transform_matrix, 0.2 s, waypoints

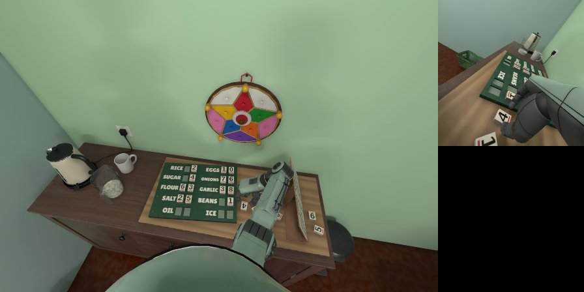R 484 -270 62, -11 7 -99, 49 87 1, 20, tips 20 28 148, 20 84 150, 8 52 89, -13 49 79. Base. Head -16 49. Camera 105 -22 968, 63 -19 -75, -28 -96 0
matrix: -0.864 0.491 -0.115 0.484 0.485 0.871 0.073 -0.270 0.136 0.008 -0.991 0.062; gripper: 0.020; thumb: 0.020 0.028 0.148; index: 0.020 0.084 0.150; middle: 0.008 0.052 0.089; ring: -0.013 0.049 0.079
base: 0.000 0.000 0.000
head: -0.286 0.850

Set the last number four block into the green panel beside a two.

matrix: -0.864 0.491 -0.115 0.484 0.485 0.871 0.073 -0.269 0.136 0.007 -0.991 0.054; index: 0.019 0.083 0.150; ring: -0.013 0.048 0.079
